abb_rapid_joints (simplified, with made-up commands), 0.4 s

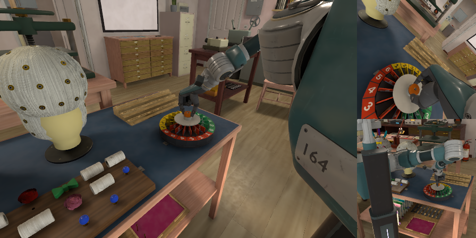R joints 66 140 -108 134 -145 29 -109, 169 -504 93, 0 1 -100, 75 -66 0, 12, tips 12 26 124, 17 63 125, 7 43 68, -10 40 60, -21 40 54. Torso joints 627. Base. Camera 272 102 414, -10 -86 -50, -100 9 4
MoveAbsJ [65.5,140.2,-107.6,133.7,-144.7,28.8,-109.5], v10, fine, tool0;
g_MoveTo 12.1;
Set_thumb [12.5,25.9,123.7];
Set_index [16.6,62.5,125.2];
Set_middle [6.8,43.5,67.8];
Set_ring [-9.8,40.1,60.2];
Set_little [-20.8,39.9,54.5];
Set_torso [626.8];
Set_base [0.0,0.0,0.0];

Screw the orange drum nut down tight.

MoveAbsJ [80.9,129.2,-109.4,138.9,-143.4,79.4,-67.7], v200, fine, tool0;
g_MoveTo 0.0;
Set_thumb [18.6,47.5,117.8];
Set_index [19.4,40.2,116.3];
Set_middle [6.8,43.5,63.7];
Set_ring [-9.7,41.0,57.3];
Set_little [-21.1,40.7,51.9];
Set_base [0.1,0.0,0.0];
